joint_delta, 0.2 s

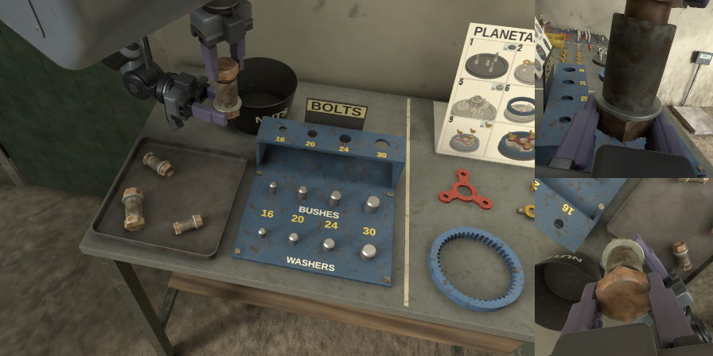R joints 85 -13 -117 101 -65 -9 -57, 257 95 294, -1 1 -100, -98 17 1, 45. L joints -8 37 -42 76 -35 49 -6, 256 96 187, 27 -96 0, -96 -27 1, 44. Torso joints 749. Base. Camera -185 -409 804, 46 42 -78, 67 -74 1

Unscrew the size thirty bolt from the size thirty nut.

R498494498496495496233488 L502500498499499500498490 T503 B500500500
